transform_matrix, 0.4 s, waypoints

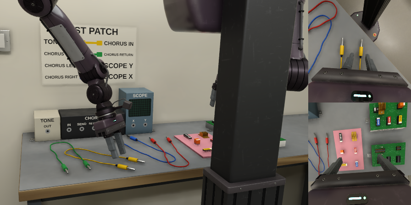R 371 -258 181, 24 0 -97, 0 -100 0, 110. L 268 212 52, -27 -26 -93, -68 73 0, 36. Base. Camera -706 473 440, 91 -36 -21, -36 -93 4
right matrix: 0.970 0.003 0.243 0.371 0.002 -1.000 0.004 -0.258 0.243 -0.003 -0.970 0.181; gripper: 0.110
left matrix: -0.676 -0.685 -0.272 0.268 -0.635 0.729 -0.255 0.212 0.373 0.000 -0.928 0.052; gripper: 0.036
base: 0.000 0.000 0.000

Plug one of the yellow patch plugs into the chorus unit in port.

right matrix: 0.970 0.003 0.243 0.371 0.002 -1.000 0.004 -0.258 0.243 -0.004 -0.970 0.181
left matrix: -0.672 -0.690 -0.269 0.254 -0.638 0.724 -0.263 0.207 0.376 -0.006 -0.927 0.014
